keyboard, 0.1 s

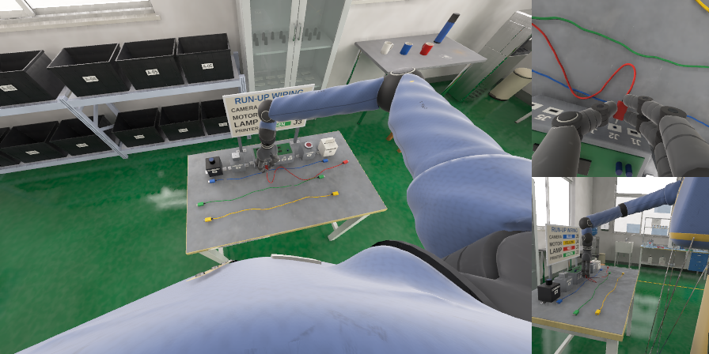R 5 819 577, 0 100 -1, -90 0 -44, 9, tips 0 -16 176, 15 14 177, -15 16 179. Camera 883, 0 85 53, 100 0 0

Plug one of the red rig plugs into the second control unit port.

> w1 x9
